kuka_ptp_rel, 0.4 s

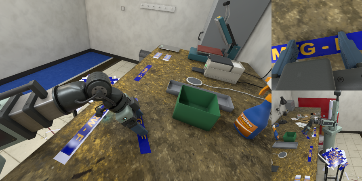R joints 93 109 27 30 -7 -70 10, -4 -662 1019, -14 -63 -77, -98 21 0, 76. Camera -271 -502 1385, 74 -34 -58, -36 -93 10

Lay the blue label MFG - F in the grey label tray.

PTP_REL {A1 1.24, A2 -1.36, A3 24.0, A4 24.0, A5 10.93, A6 0.97, A7 -16.53}
